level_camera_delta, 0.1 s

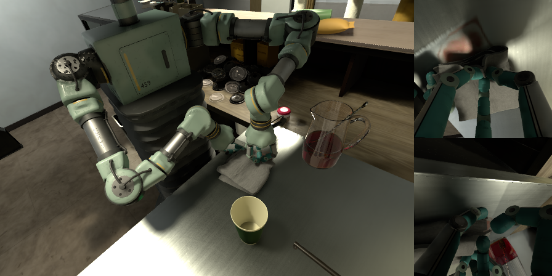R 26 595 560, 48 85 20, 73 -52 44, 10, tips 0 0 147, 17 10 109, -17 10 108. L 97 565 483, 0 100 0, 85 0 -52, 3, tips 0 13 145, 7 -3 145, -9 -3 146. Camera 1519, -10 68 73, 99 15 0

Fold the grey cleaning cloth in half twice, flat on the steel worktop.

R500500500500500500501t500500500i500500500m500500500 L496502501502500503524t500476485i468518472m531516472
